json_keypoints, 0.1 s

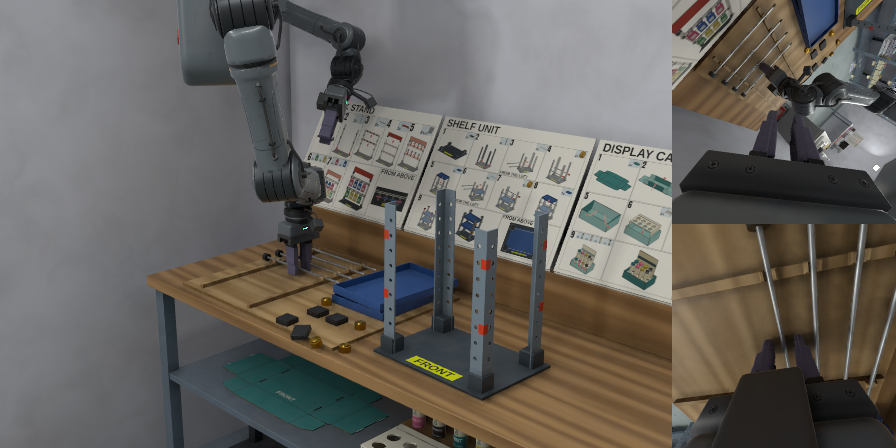R 145 149 23, 0 0 -100, 78 63 0, 30. L 223 295 321, -32 -59 -74, -7 -77 64, 22. Base. Camera 76 -1937 754, 7 96 -28, 100 -8 -1
{"right": {"points": [145.3, 148.9, 143.2, 125.5, 133.0, 23.3, 164.2, 164.4, 23.1]}, "left": {"points": [261.0, 365.4, 410.8, 221.8, 278.7, 334.8, 224.7, 310.8, 308.2]}, "base": [0.0, 0.0, 0.000]}

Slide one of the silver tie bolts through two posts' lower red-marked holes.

{"right": {"points": [145.3, 149.0, 143.3, 137.1, 142.5, 23.3, 152.6, 155.1, 23.2]}, "left": {"points": [261.1, 365.4, 410.6, 221.8, 278.7, 334.6, 224.8, 310.8, 308.0]}, "base": [-0.1, -0.2, 0.000]}
